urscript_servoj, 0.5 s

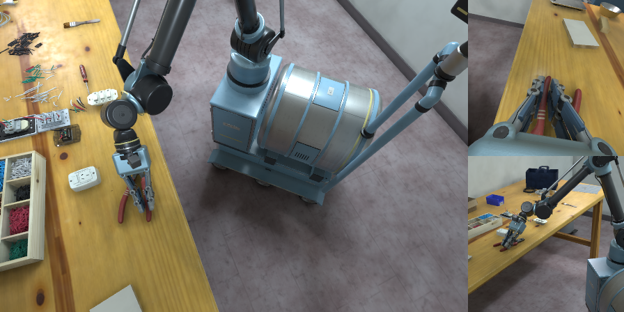R joints -73 23 135 43 64 114, 320 724 35, -47 60 -65, 79 62 0, 15. Camera 54 829 762, 11 -42 -90, -93 -37 6
servoj([-1.2668, 0.3935, 2.3636, 0.7494, 1.1249, 1.9877])
rq_move(224)

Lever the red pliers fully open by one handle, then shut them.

servoj([-1.2548, 0.4054, 2.3550, 0.7928, 1.2252, 1.8774])
rq_move(231)
